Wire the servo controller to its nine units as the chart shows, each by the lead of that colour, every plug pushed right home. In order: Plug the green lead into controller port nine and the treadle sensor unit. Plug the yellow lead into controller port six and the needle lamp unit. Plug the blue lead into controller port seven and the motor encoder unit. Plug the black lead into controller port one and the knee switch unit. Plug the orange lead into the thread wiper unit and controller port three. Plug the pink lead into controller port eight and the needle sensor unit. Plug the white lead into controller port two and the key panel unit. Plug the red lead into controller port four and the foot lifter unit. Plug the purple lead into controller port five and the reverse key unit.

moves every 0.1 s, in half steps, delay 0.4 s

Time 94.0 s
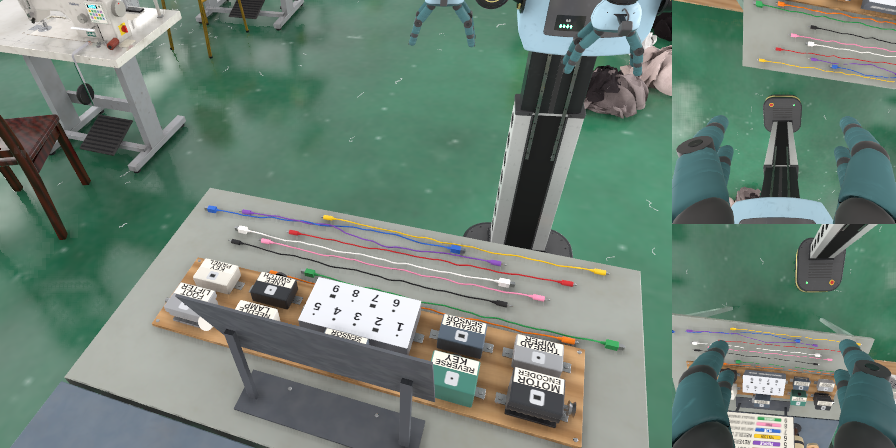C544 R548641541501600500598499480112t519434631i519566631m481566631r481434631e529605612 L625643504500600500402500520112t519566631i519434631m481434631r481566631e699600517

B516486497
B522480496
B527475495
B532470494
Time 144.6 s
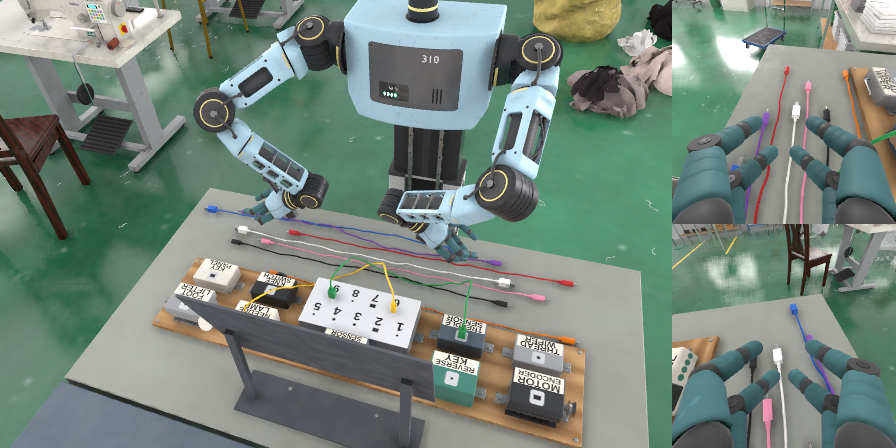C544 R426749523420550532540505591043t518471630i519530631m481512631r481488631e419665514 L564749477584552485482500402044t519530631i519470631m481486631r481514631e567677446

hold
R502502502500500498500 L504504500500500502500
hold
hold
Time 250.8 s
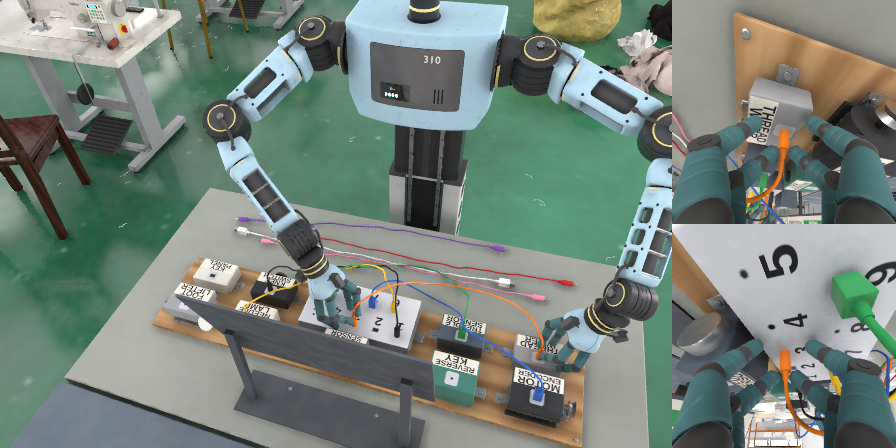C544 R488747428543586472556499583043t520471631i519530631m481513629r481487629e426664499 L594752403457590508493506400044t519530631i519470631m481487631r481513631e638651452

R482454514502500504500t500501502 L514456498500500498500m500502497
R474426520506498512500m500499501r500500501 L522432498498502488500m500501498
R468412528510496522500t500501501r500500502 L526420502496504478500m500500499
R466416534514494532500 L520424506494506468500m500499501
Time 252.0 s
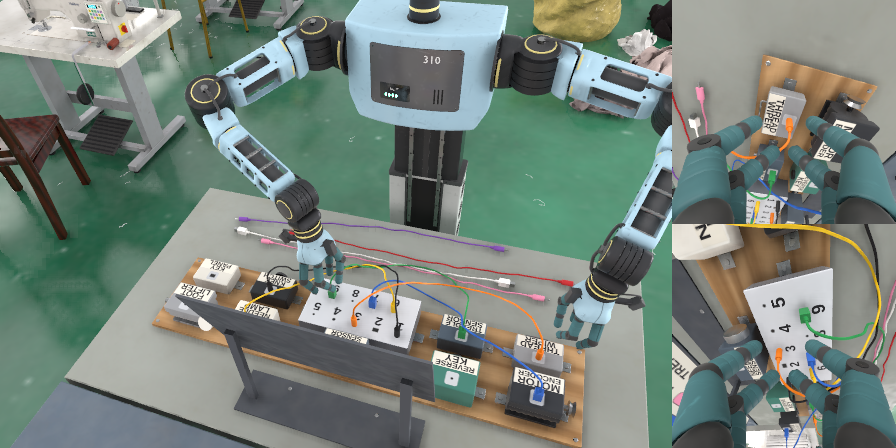C544 R477728440515598487551504586044t518470631i519530632m481513631r481487631e419648502 L599733406487599503489502401044t519530631i519470631m481488631r481513631e646642460

R465506572520492540500 L483512556492506460500
R467516572520492540500 L485520554492506460500e461510450
R467526570520492540500 L485524554492506460500
R467534568520494542500 L485526552492506460500
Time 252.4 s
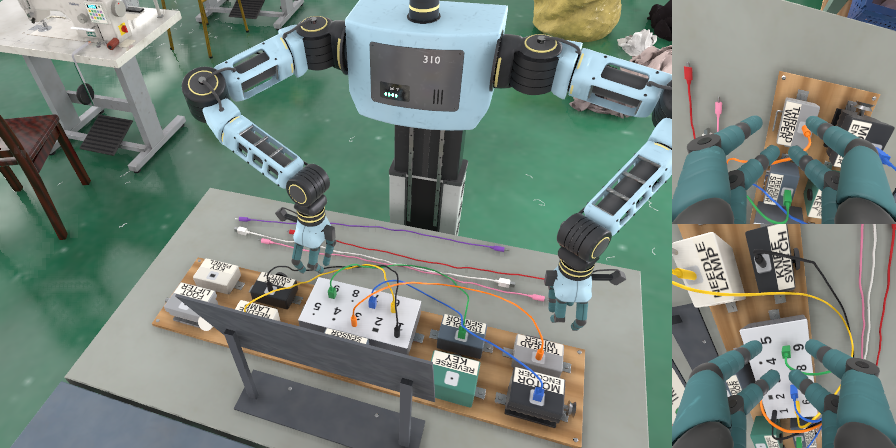C544 R470726454492600497547506588044t518470631i519530632m481513631r481487631e419645501 L598732416512599497486499401044t519530631i519470631m481488631r481513631e645643459

R469536568520494542500e530520462 L485526554492506462500
R471538566520492540500e534526462 L483528554492506462500
R471538566520492540500e536530464 L485528554492506462500
R471540566520492540500 L483530554492506460500
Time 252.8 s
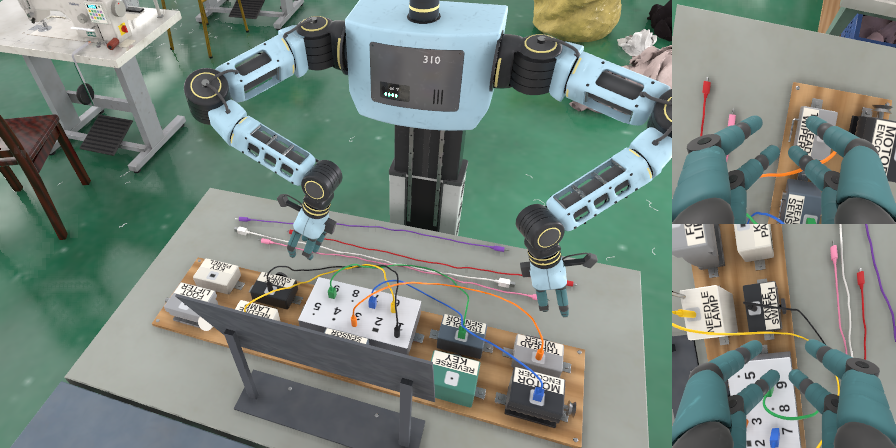C544 R463729466468595507541507591044t518470631i519530632m481513631r481487631e421646498 L596735425535593492482498402044t519530631i519470631m481488631r481513631e638645450

R471540568518492540500 L483530554492506460500
R471540568518494540500 L483530554492506460500
R471540566518494540500 L485530554490506462500
R471542566518494540500 L485532554490506462500
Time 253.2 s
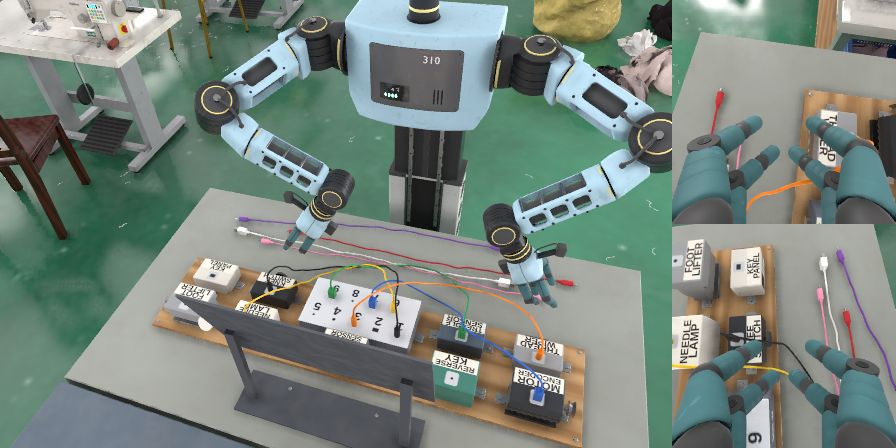C544 R458736477446583516536505593044t518470631i519530632m481513631r481487631e427651492 L594740434555582485478498402044t519530631i519470631m481488631r481513631e624652441

R471544568518492540500 L483534554490504462500
R469550574518492536500 L483542558492504462500
R467558576516494532500 L483548560492506464500
R471556564510496522500 L487548552494504474500
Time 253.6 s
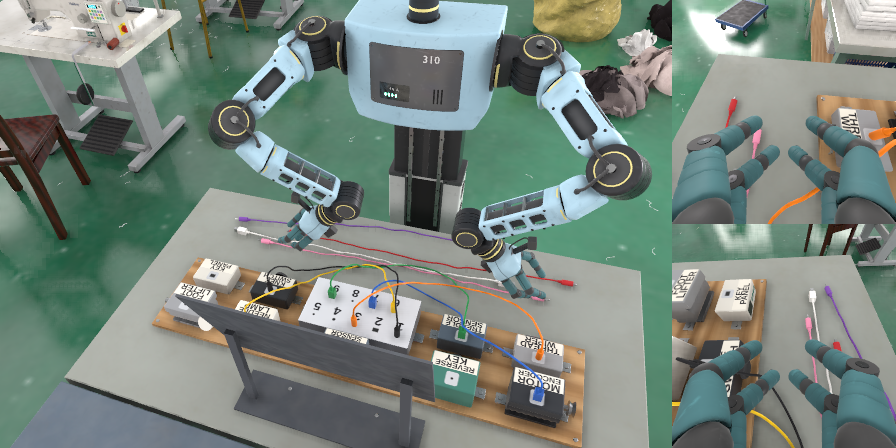C544 R452743489427565522531503595044t518470631i519530632m481513631r481487631e434661488 L592745443573565479474498403044t519530631i519470631m481488631r481513631e608664437

R480548544 L492542538496502486500
R492530522 L498526520
R498514508500500500500 L500512508
L502504502
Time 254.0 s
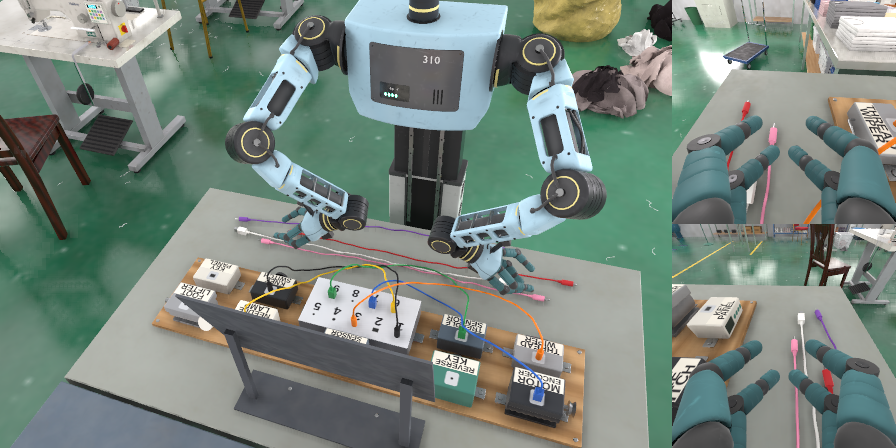C544 R447751499415548524527500596044t518470631i519530632m481513631r481487631e440670489 L590751451584548475471499404044t519530631i519470631m481488631r481513631e596675441

hold
hold
hold
hold
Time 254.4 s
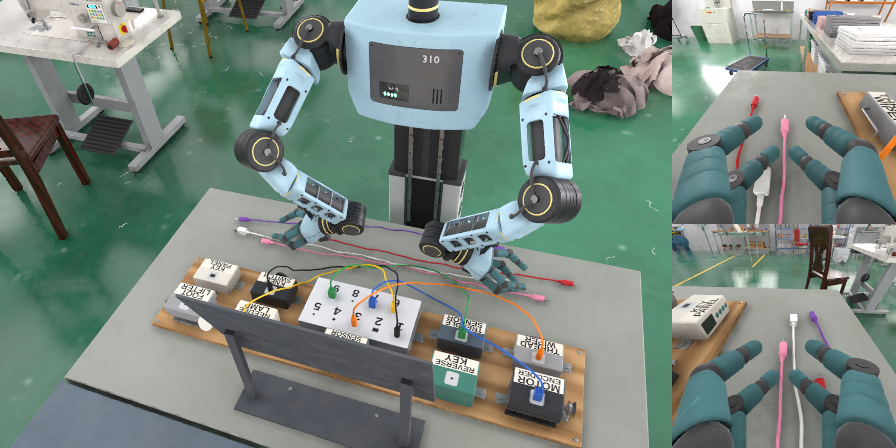C544 R444757505413542524526500596044t518470631i519530632m481513631r481487631e443676491 L589757456587542473470500404044t519530631i519470631m481488631r481513631e590681445

hold
L502500500
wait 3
R464508508500504502500 L534508490500490500500
R434518511500508502500 L562520481502482500500
R432526513 L564528481502482500500
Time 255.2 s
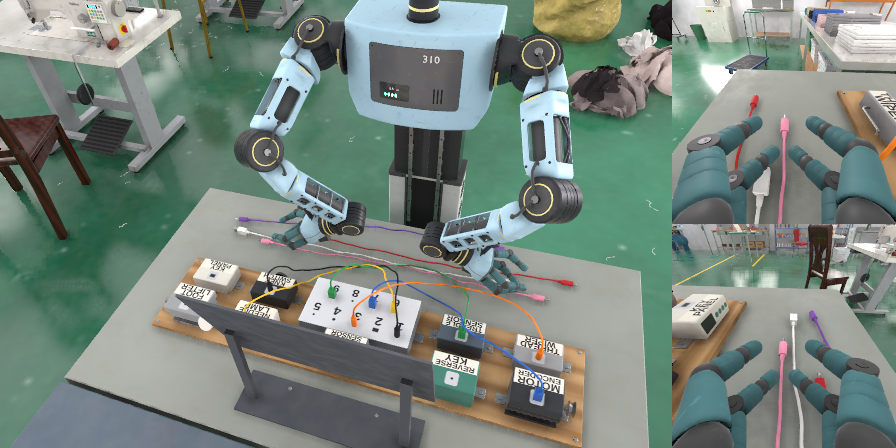C544 R444757505413543524526499596044t518470631i519530632m481513631r481487631e442676491 L589757456587542473470500404044t519530631i519470631m481488631r481513631e591681445

R456528510498504500500e480510528 L542530488500490500500
R480526506e492518522 L520526496
R494520504 L506520500
hold
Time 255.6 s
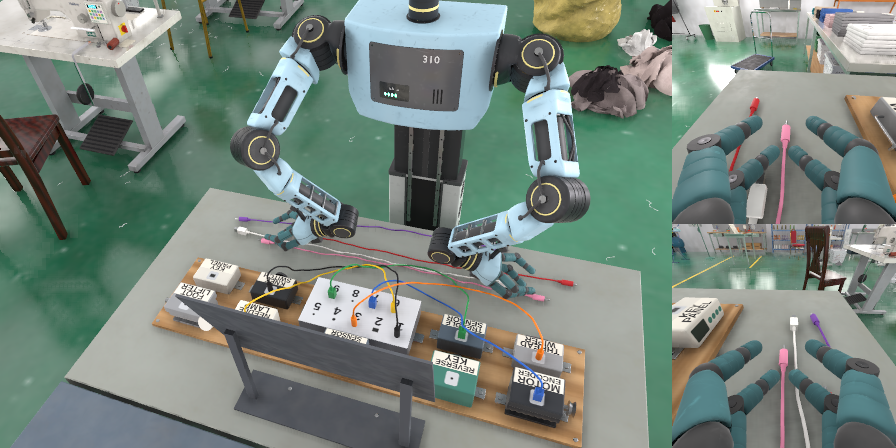C544 R437759506413542527529499596044t518470631i519530632m481513631r481487631e440675492 L595759454588542479477500403044t519530631i519470631m481488631r481513631e594680444

L500504502
hold
R500500502
hold
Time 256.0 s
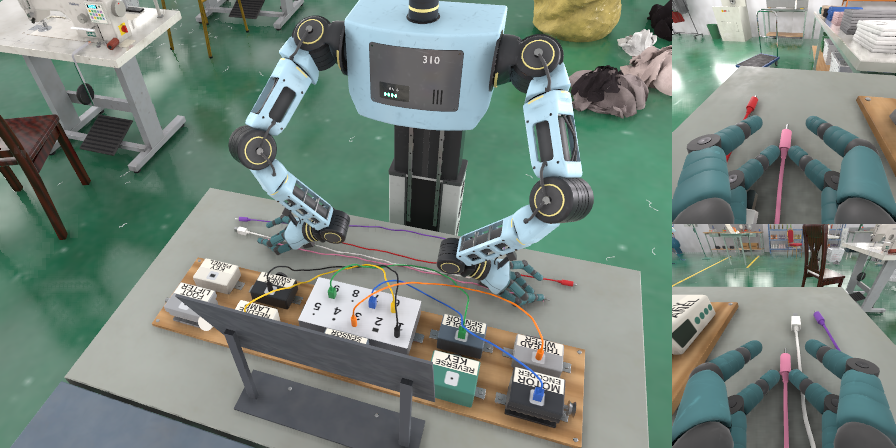C544 R433764507413542527530500595044t518470631i519530632m481513631r481487631e438677496 L599764452589542481479500402044t519530631i519470631m481488631r481513631e596682445

Lm500499500r500492498
Lm500506499r500484493
Lm500516492r500484492
Lm500516493r500484492
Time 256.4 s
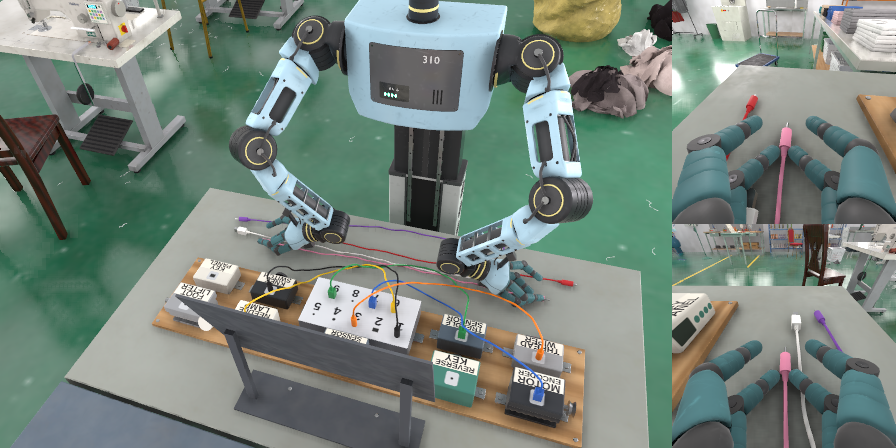C544 R433764507413542527530500595044t518470631i519530632m481513631r481487631e438677496 L599764452589542481479500402044t519530631i519470631m481488631r481513631e596682445

Lr500484491
hold
hold
Lm500516493
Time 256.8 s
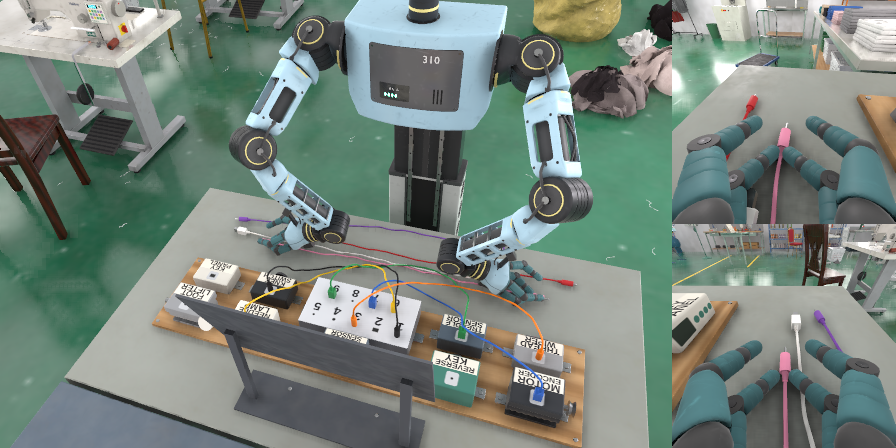C544 R433764507414542527530500595044t518470631i519530632m481513631r481487631e438677496 L599764453589542481479500402044t519530631i519470631m481489631r481506629e596682445

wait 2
Rm500485493r500516493
Rm500484493
Rm500484492r500516492
Rm500484492r500516492
hold
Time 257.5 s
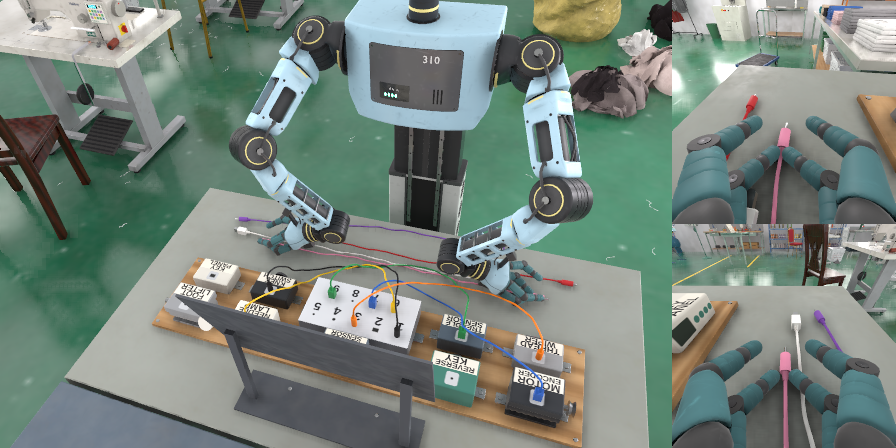C544 R433764507414542527530500595044t518470631i519530632m481511630r481490630e438677496 L599764453589542481479500402044t519530631i519470631m481489631r481506628e596682445

hold
hold
hold
hold
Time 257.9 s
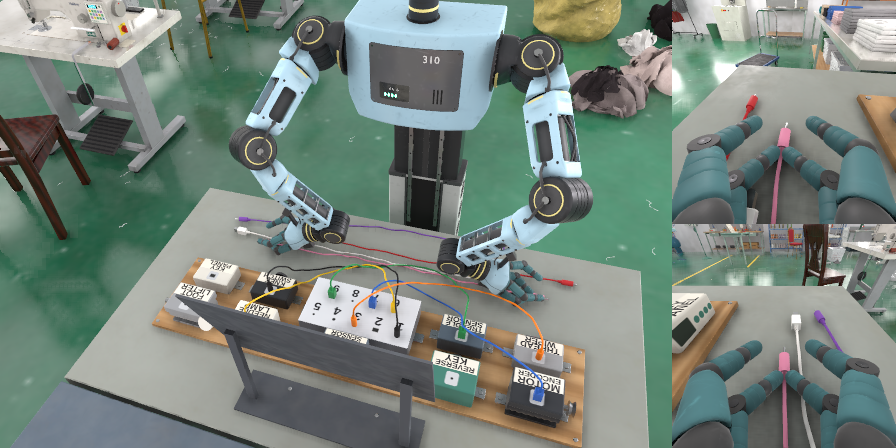C544 R433764507413542527530500595044t518470631i519530632m481509630r481492629e438677496 L599764452589542481479500402044t519530631i519470631m481489631r481506629e596682445

R516482496500500498500 L486482504500500502500
R532462488496502492500 L468462504502498508500
R546442476492504482500 L444440499504498518500
R554432467486506472500 L426426489506496528500
R554430455484506466500 L416424475508494536500
R551436447482506464500 L414426463510492540500e518432464
R547442442480506462500 L414432455510492542500e508424462
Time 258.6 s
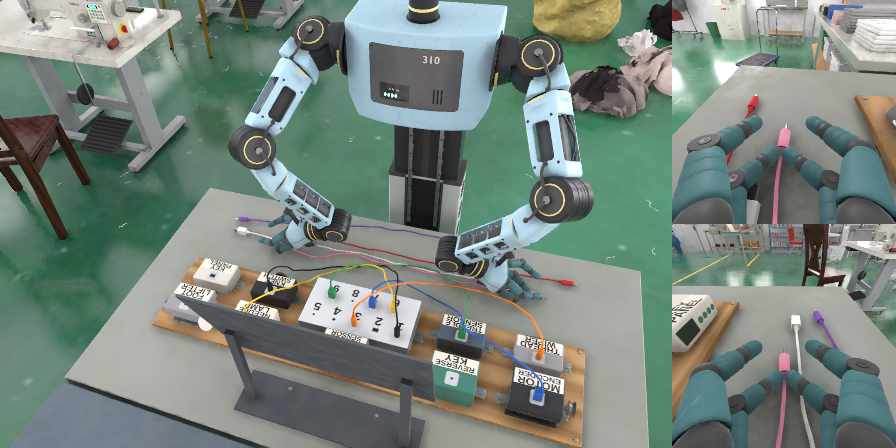C544 R437760506415545527531501595044t518470631i519530632m481509630r481492629e436674495 L596760453588545482480500402044t519530631i519470631m481489631r481506628e596679443

R545444440480506462500 L414434453510494542500e508424466
R545444440480506460500 L412436453508494542500
R545446440482508462500 L412438455510494544500
R545446440482508462500 L412440455510494544500
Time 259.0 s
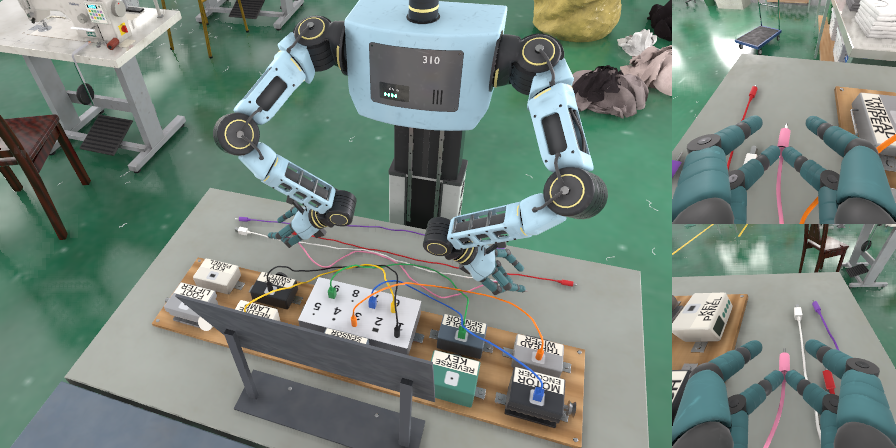C544 R446749497427564524534503594044t518470631i519530632m481509630r481492629e429662495 L581748448576564488483501401044t519530631i519470631m481489631r481506628e599667437

R545448440480506462500 L412444455510494544500
R547448440480506460500 L410448453508494542500
R545448440480506460500 L408450453508492542500
R545448440480506460500 L408450453510492544500
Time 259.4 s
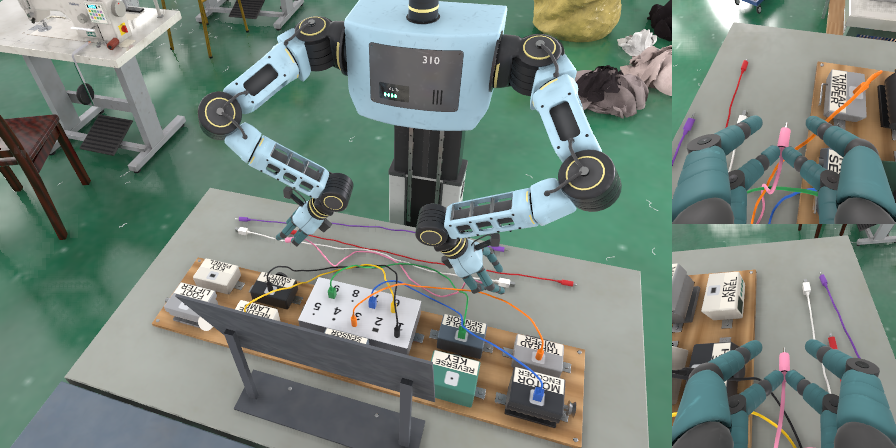C544 R454740486445582519539505592044t518470631i519530632m481509630r481492629e422653498 L565737440557582494486503401044t519530631i519470631m481489631r481506628e602657433

R545450440480506460500 L408452453510494544500
R547452438480506460500 L406460451510494544500
R549458438480506460500 L404470451508494544500
R551468435480508460500 L400486451508492544500
